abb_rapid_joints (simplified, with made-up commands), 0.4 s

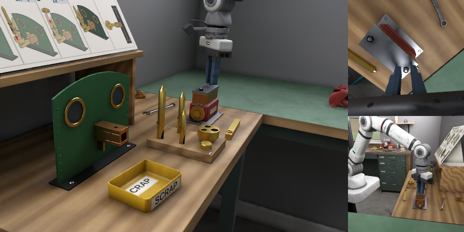R joints 12 32 87 0 62 110, 633 -117 929, 0 0 -100, 85 -53 0, 16. Torso joints 406. Camera 205 720 1132, 52 -79 -33, -82 -57 6
MoveAbsJ [11.6,31.8,86.8,0.1,61.5,110.2], v10, fine, tool0;
g_MoveTo 16.2;
Set_torso [406.4];

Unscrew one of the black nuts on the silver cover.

MoveAbsJ [11.6,31.9,86.8,0.2,61.5,129.9], v10, fine, tool0;
